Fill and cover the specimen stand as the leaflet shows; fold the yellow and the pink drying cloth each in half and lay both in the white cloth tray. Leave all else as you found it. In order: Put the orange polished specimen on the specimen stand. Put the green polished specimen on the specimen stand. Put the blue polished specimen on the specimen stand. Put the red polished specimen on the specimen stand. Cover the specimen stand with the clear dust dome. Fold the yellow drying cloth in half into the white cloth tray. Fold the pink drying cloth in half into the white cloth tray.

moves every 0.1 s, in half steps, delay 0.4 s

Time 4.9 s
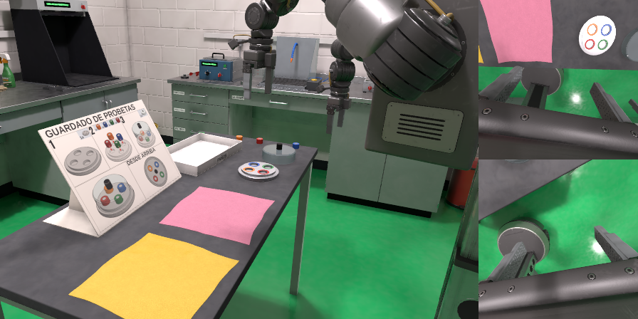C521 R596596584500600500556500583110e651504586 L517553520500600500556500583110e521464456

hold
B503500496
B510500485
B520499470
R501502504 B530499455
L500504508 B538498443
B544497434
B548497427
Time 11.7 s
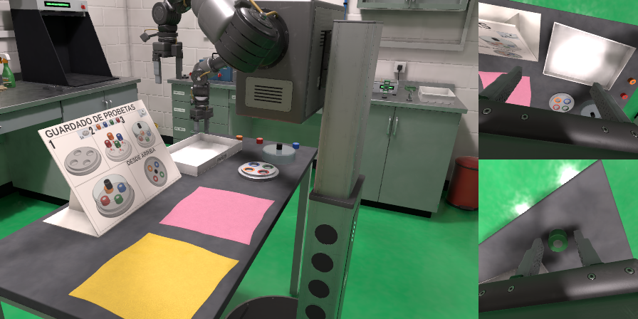C521 R462631667500600500566500575050e508529639 L442553574500600500544500590110e454464512

hold
hold
hold
R500478500
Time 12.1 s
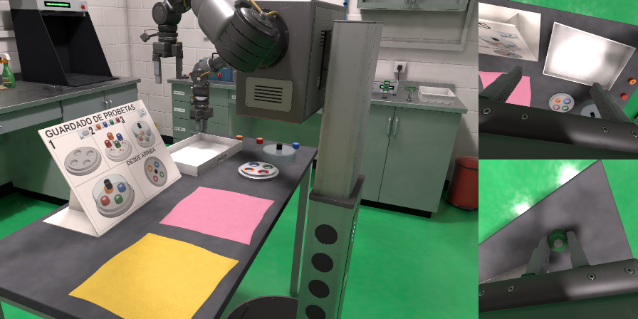C521 R462631667500600500566500575029e508529639 L442553574500600500544500590110e454464512

R502456498
R507428495
R520422486e539434535
R538430474e560432539
R554452463
R556474463
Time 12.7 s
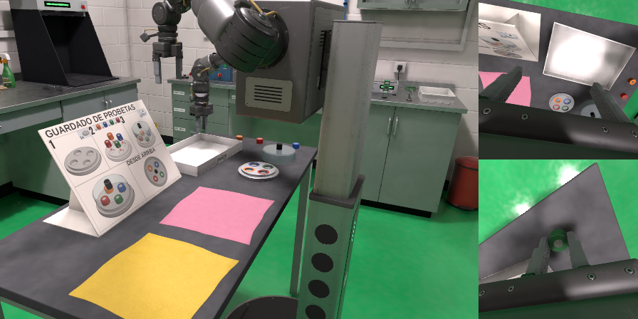C521 R462625667500600500566500575028e509526641 L442553575500600500544500590110e455464512

R545488471
R525498483
hold
hold
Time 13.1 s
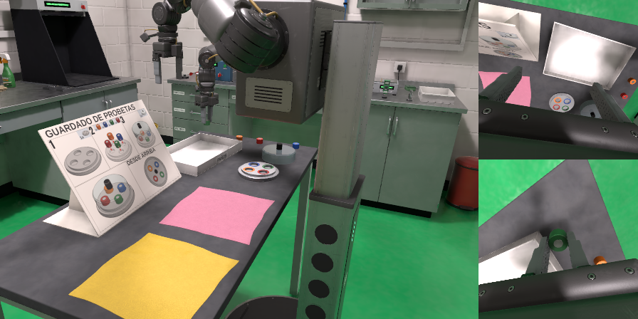C521 R470613662499600501566500575028e520514649 L442553574500600500544500590110e455464512

R500500498
hold
B496500497
B484500490
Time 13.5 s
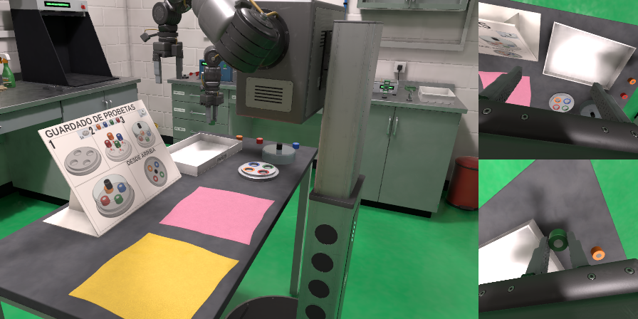C521 R474612659500600500566500575028e527512652 L442553574500600500544500590110e455464512

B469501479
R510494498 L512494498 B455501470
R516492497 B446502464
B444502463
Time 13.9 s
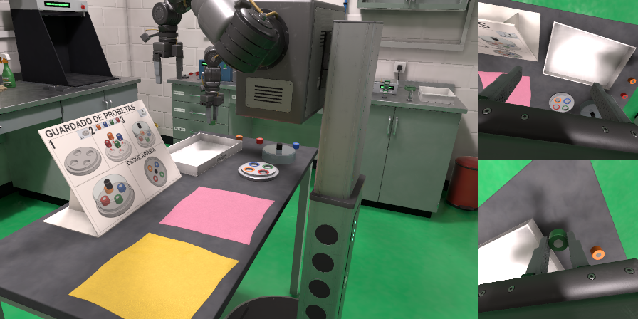C521 R476613659500600500566500575028e528512651 L443553575500600500545500589110e455464512

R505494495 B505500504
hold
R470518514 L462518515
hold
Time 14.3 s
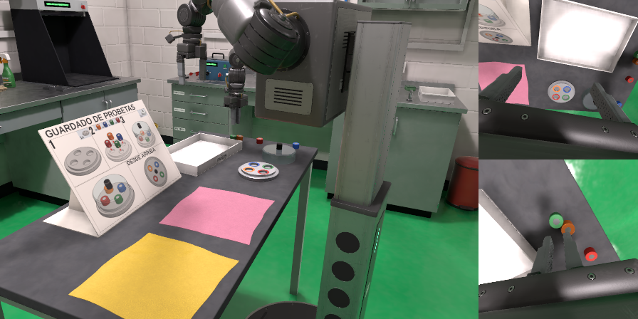C521 R508613656500600500573500569018e555512645 L467553575500600500553500585110e471464511

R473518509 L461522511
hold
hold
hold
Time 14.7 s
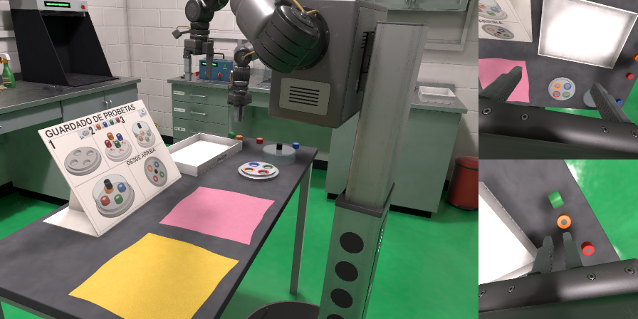C521 R500613656499600500571501570018e551513644 L463553574499600500550500586110e471465512

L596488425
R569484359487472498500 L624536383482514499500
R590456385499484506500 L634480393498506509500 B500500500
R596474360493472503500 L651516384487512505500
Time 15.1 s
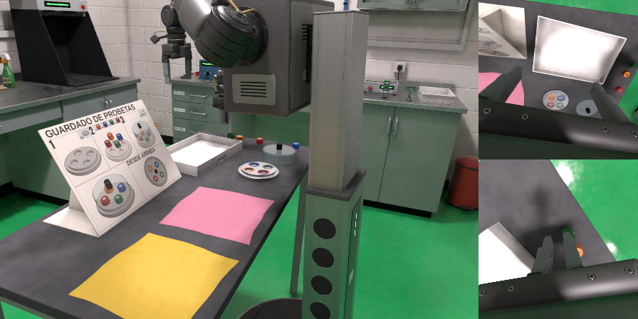C521 R490615671501600503577497564018e560510648 L447552588501600506547494588110e469458508

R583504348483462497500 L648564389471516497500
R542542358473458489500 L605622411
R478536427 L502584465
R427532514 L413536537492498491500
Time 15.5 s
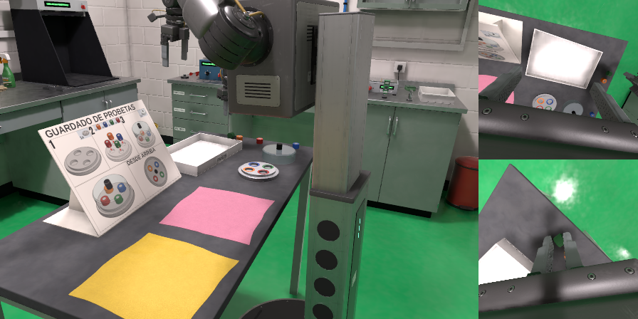C521 R495604675493599514585499553018e569507649 L448533584490598520540486591110e470449500

R420540538496502491500 L395534548
R452530523499502494500 L437526530
R496496511 L494490509502500502500
R530480496505502505500 L537472489
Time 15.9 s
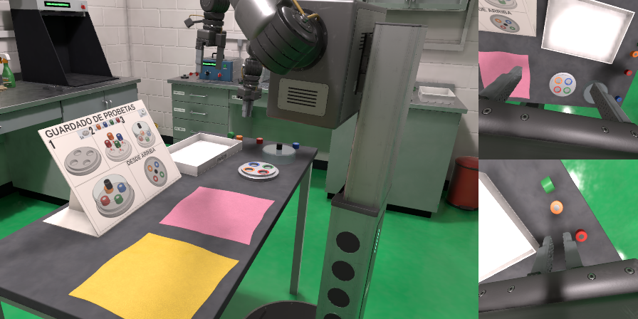C521 R514602651491599504573504569018e567509649 L477542566491599504548501587110e471454505

R542480488 L549476479507502505500
R534480485505502505500 L541480478
R520488486502502502500 L523490481
R499498496 L501500494500498500500
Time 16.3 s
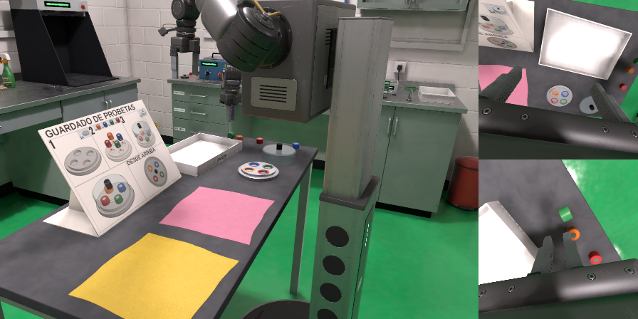C521 R497610660497600502573501568018e560510648 L457548576497600502547500588110e469456507

R480510512 L474508513
R464522525 L453520529499498496500
R470524524499502496500 L457522529
R492506514 L486504513
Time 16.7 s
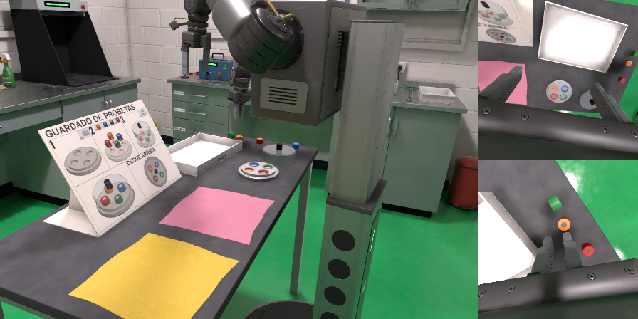C521 R504606657493600505574502567018e566509649 L465544572494600506548498588110e470453504

R512488500502504502500 L513486495502500502500
R518486497 L520482490505498503500
R512492500502502502500 L511488494
R497500507502502502500 L495496505
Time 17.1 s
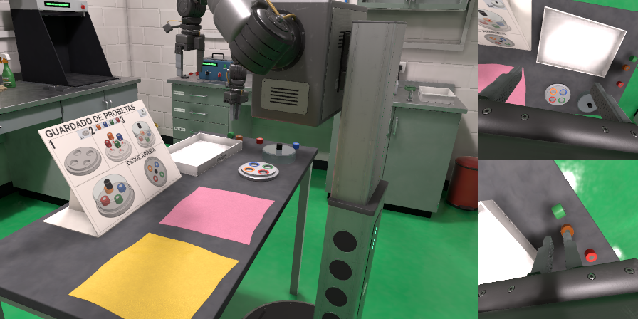C521 R500609659496600504574501567018e559510648 L460546575496600505547498588110e469457507

R488508512 L482506514502500500500
R488508512500502498500 L484506513
R500500508500502500500 L495496505502498500500
R507494503502502502532 L504490499
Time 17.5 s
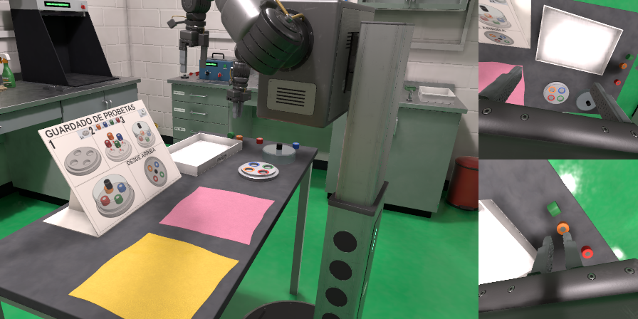C521 R504606659494600506576501565018e559510648 L464543574494600507546496589110e470457507

R512512500500480500500e498500500 L504490497502498502500
R516542497497448496500e494510499 L498494502
R520564496495428493500e489520498 L493498507502500500500
R521566494494428491500e485524495 L492498510
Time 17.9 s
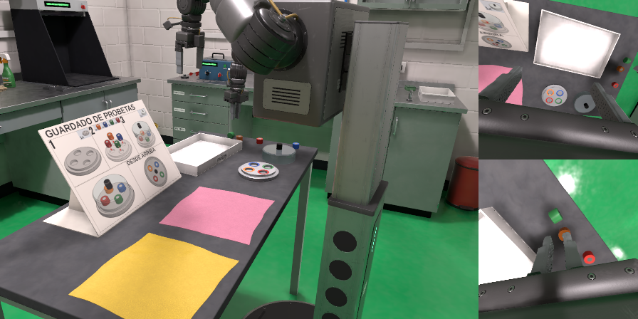C521 R501608662495600505577500564018e558510648 L460544577495600508546495589110e470457507

R516544497497450494500e483516497 L497498505502498500500
R510518500500476498500 L500494502
R503500504 L500494500
R501498504 L496496503502500500500
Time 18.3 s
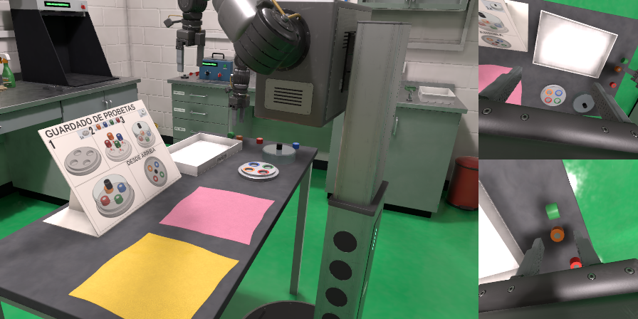C521 R505616662496600502551500586050e558512647 L460543577494599509545494589110e470457507

R499500506502502500500 L495496505
R498500509 L495496505502498500500
R497498507502502500500 L497496505
R501498506 L498496502502498502500
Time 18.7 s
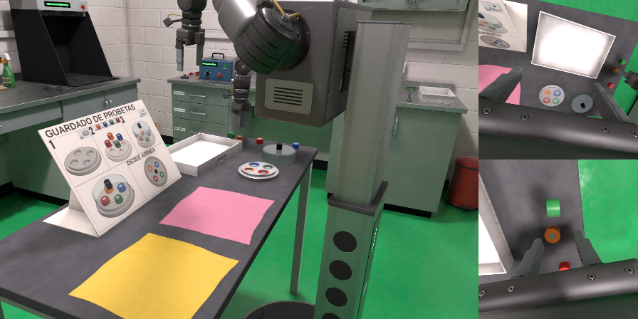C521 R506620662498600501536500593050e556514647 L460542578494599510544494589110e470457508

R501498504 L498496502502500502500
R501498506500502500500
R499500504
R499500506502502502500
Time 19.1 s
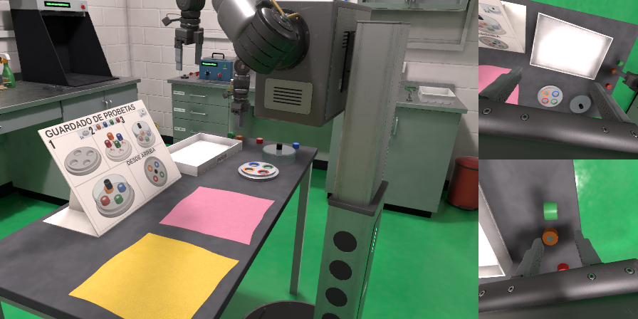C521 R506620663498600501537499593050e555514647 L459541579494599511544493590110e470457507

hold
R500498502
R499500494
R500508478498500498500 L500498500
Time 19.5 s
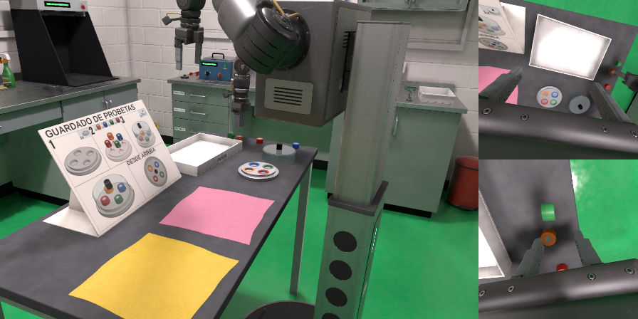C521 R506620664498600502538499593050e555514647 L459541580493599512544492590110e470457507

R502520465496500499500
R502534465495500497500
R502542477497500496500
R500544490
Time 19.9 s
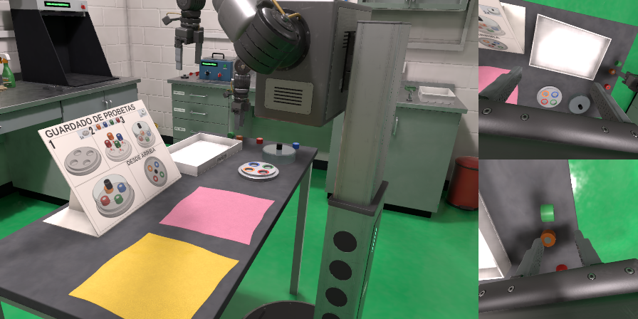C521 R506620664497600503538498592050e556514647 L459541580493599512544492590110e470457507

R502538498 L498500500
hold
R500506500
L502498498502500500500
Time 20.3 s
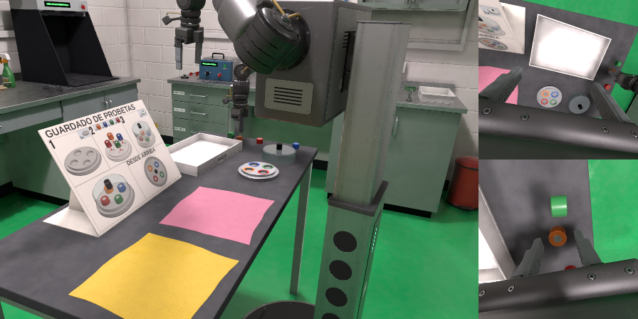C521 R506627658499600500538500593050e554518646 L459540580493599512544492590110e470457507

R500500500500500500468
hold
L498500500
hold
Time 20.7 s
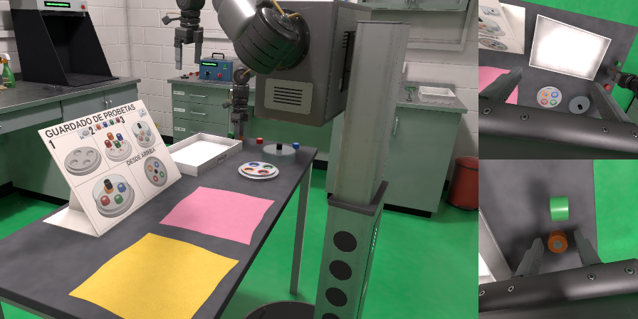C521 R506631658500600500538500593050e553521645 L458540580493599512544492590110e470457507

hold
hold
L500500500
hold
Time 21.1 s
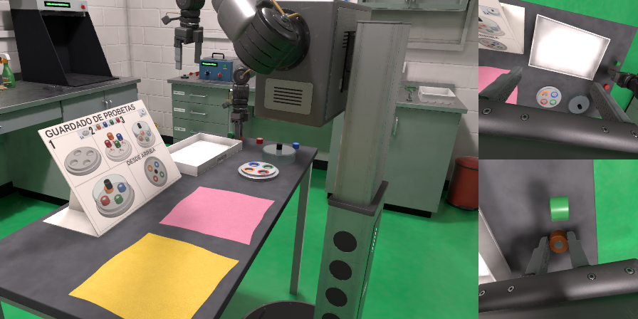C521 R506630658500600500538500593029e553521645 L458540580494599513544491590110e469457507

hold
R500474498 L490506481489476498500
R499448494 L481514463481448495500
R500424478e524446510 L472520448482428491500
R504420455 L469522445492424491500
R505436422500498498500 L470520449498432490500
R505462397500494498500 L476514460500446492500
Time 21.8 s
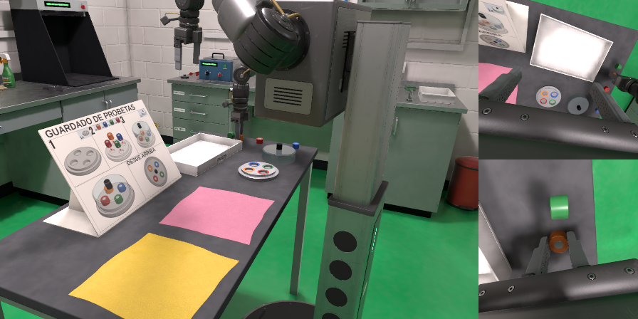C521 R506629658500600500538500593028e553521645 L458541579493599511540493592110e470457508

R509486384500482498500 L485508476501468496500
R509496388498472500500e485494497 Le486502492
R511500386498464500500
R509498386498462500500
